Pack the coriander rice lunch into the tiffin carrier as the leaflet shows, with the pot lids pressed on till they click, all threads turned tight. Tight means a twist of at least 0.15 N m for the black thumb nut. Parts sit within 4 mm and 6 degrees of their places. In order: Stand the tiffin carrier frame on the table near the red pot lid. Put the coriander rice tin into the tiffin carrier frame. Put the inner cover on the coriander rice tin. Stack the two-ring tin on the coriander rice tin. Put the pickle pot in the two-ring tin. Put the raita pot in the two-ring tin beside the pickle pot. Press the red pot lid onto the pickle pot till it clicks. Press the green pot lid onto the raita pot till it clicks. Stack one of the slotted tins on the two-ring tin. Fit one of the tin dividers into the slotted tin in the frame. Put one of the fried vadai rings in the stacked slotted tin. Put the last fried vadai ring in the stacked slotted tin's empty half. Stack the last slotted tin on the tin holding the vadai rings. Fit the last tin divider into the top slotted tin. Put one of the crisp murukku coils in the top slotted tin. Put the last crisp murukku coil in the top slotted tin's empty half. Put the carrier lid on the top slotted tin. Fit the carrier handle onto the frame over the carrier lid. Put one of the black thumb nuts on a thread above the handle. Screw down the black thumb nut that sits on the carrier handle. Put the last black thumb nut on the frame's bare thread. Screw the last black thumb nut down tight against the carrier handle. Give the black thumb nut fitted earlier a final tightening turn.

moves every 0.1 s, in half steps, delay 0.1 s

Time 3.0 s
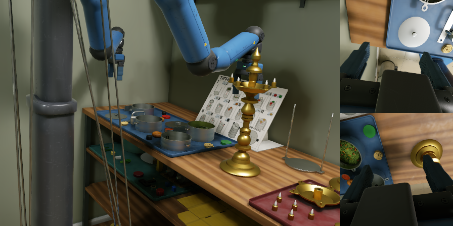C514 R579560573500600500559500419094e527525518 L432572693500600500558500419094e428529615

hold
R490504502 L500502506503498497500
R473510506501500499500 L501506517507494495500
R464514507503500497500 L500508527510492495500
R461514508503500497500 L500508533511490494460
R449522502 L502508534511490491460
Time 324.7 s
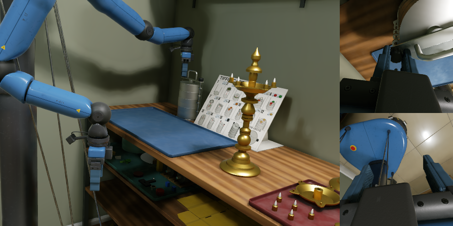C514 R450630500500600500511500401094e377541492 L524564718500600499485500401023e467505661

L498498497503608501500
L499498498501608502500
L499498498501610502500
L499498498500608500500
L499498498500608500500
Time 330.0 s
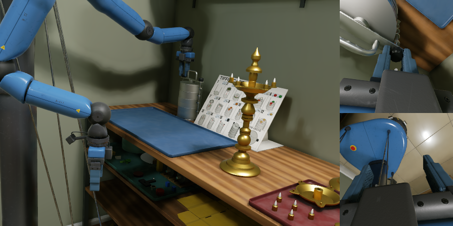C514 R450630500500600500511500401094e377541492 L524564718500600500415500553024e467505661

L499498498500502500505
hold
hold
hold
hold
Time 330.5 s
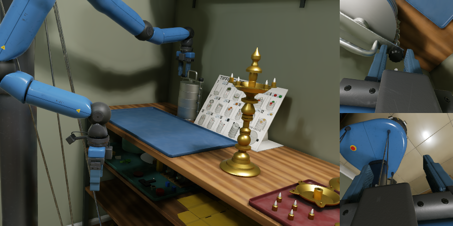C514 R450630500500600500511500401094e377541492 L524564718500600500415500553029e467506661

L501500502500494500500
L501500502500470500500
L498500501500446500500
L497500499500434500500
L499500498500436500500
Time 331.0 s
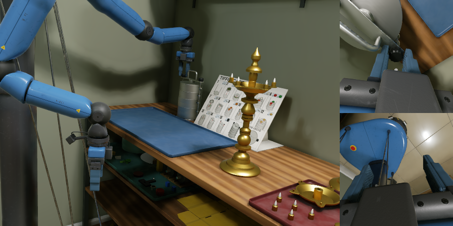C514 R450630500500600500511500401094e377541492 L524564718500600500402500521029e467506661

L500498500500460500500
hold
hold
L500500500500500500493
hold
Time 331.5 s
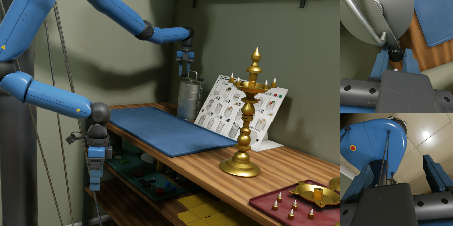C514 R450630500500600500511500401094e377541492 L524564718500600500400500504029e467506661

L500500500500500500493
L499500498500502500493
hold
L499500498500500500493
hold
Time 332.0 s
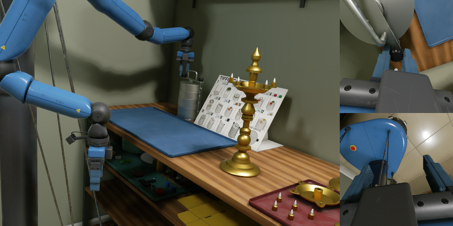C514 R450630500500600500511500401094e377541492 L524564718500600500400500504024e467506661

hold
L499500498500504500500
L499500498500528500500
L499500498500554500500
L500500500500554500500
L498500501500538500500
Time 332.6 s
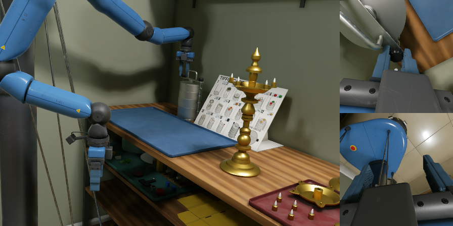C514 R450630500500600500511500401094e377541492 L524564718500600500405500532024e467506661

L499500503500520500500
hold
L500500500
hold
L500500500500502500510
L500500500500500500505
hold
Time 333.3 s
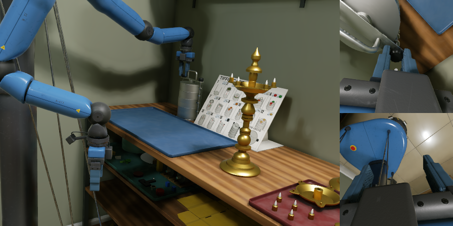C514 R450630500500600500511500401094e377541492 L524564718500600500409500541024e467506661

hold
hold
hold
hold
hold
hold
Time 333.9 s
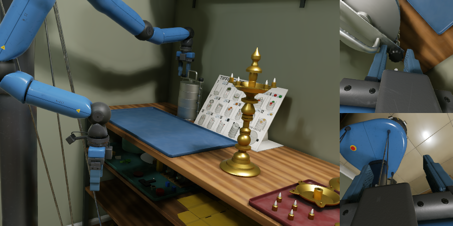C514 R450630500500600500511500401094e377541492 L524564718500600500409500540029e467506661

hold
L500496500
L500482500
L498468497
L488470482502496499500
L480480463503490498500
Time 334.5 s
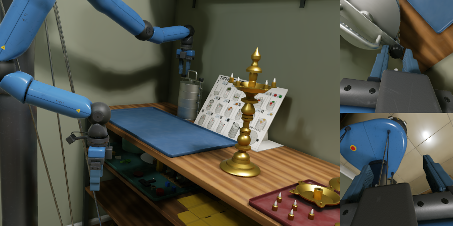C514 R450630500500600500511500401094e377541492 L524559717501600500408500540029e466509660

L476492439502482496500
L479500422502474496500
L498506417502468496500
L518506423501466494500
L536504432498464497500
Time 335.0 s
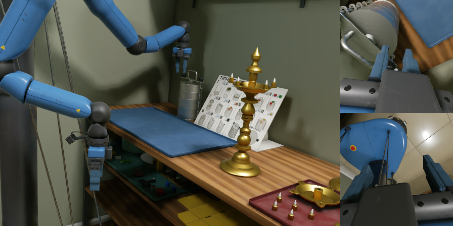C514 R450630500500600500511500401094e377541492 L520558699504600504402504519029e461526646

L547498444496464501500
L550492457496464501500
L549490465496464501500
L545490477495466503500
L543492488495470503500
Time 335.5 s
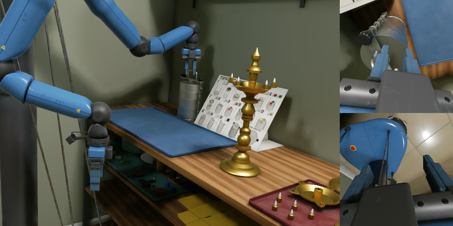C514 R450630500500600500511500401094e377541492 L533557686503600502401504484029e469521643

L539496498497472502500
L534500504498476501500
L529504507498480501500
L526506507498482501500
L523506506498484501500
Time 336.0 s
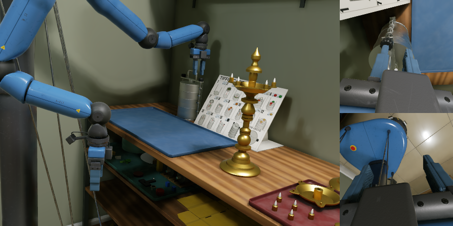C514 R450630500500600500511500401094e377541492 L543557687500600500408500461029e476511645

L521506505500486500500
hold
L503500501
hold
hold
L500510500
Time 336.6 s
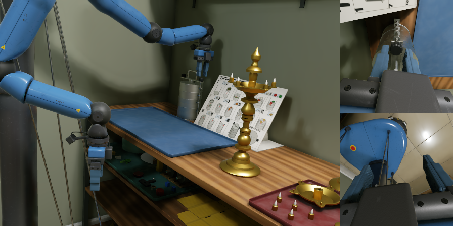C514 R450630500500600500511500401094e377541492 L546558688500600500411500454029e478508646

L500520500
L500526500
L500524500500494500500
L500514500500470500500
L500504500499444498500
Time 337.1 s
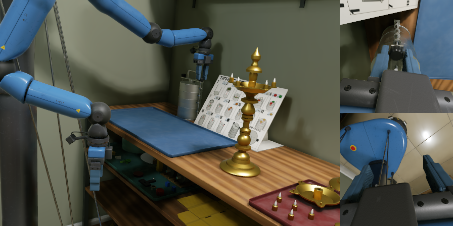C514 R450630500500600500511500401094e377541492 L546564688500600500413500450029e478508646

L500498500499420498500
L498498501500404500500
L500498500500398500500
L500500500500400500500
L500500500500412500500
